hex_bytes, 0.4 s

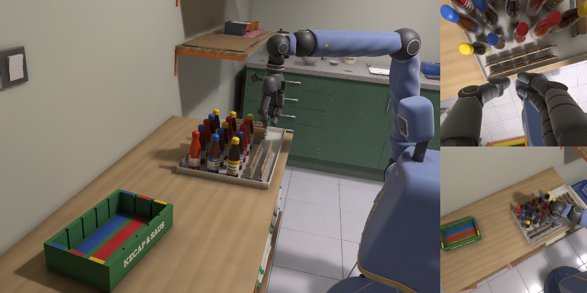R 207 456 1338, 0 100 0, 57 0 82, 12, tips 0 -18 177, 15 16 178, -15 16 178. Base. Camera 663, 3 39 92, 100 -7 0

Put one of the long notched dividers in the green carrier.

8098BD9497ED7E9BB0EC3800800800800800800800800800800800800
